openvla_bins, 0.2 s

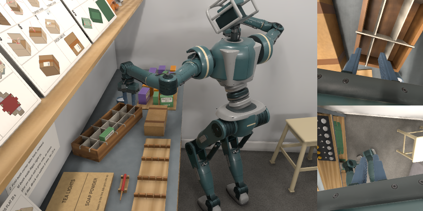R 504 -423 2118, 3 86 50, 98 -13 16, 15. L -162 -17 1695, 2 87 49, -92 -18 35, 39. Base. Camera 943, -3 -87 -49

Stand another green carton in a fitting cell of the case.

128 128 128 128 128 128 34 145 108 163 129 127 129 90 128 128 128
